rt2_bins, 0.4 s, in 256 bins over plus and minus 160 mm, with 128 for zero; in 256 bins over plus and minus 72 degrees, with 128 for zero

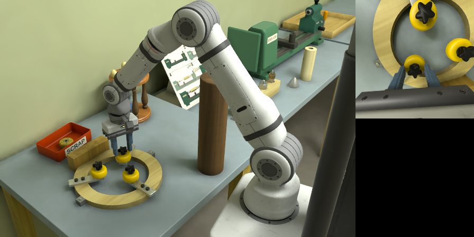R 576 -19 75, 0 0 -100, 48 88 0, 42. Base. Camera -84 821 837, 40 -75 -52, -88 -47 0

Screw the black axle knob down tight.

0 126 128 157 128 128 128 64 128 128 128
